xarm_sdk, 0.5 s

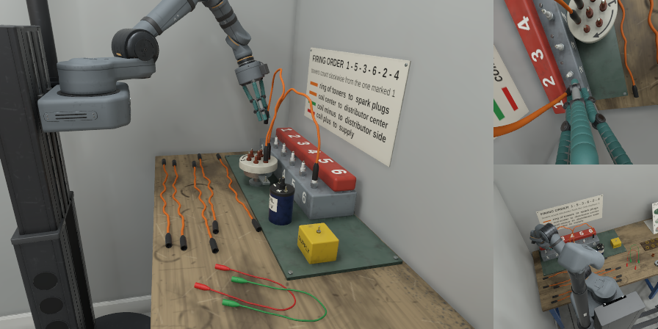R 632 193 210, 28 -26 -92, -92 -33 -19, 20. Base. Camera 174 -991 515, 29 88 -37, 95 -31 3
arm.set_servo_cartesian([632.4, 192.7, 210.2, -168.3, -19.5, -74.2])
arm.set_gripper_position(131)
base.move(0.0, 0.0, 0.0)

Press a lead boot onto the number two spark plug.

arm.set_servo_cartesian([669.3, 171.2, 176.0, -165.0, -23.9, -74.9])
arm.set_gripper_position(67)
base.move(0.0, 0.1, 0.0)
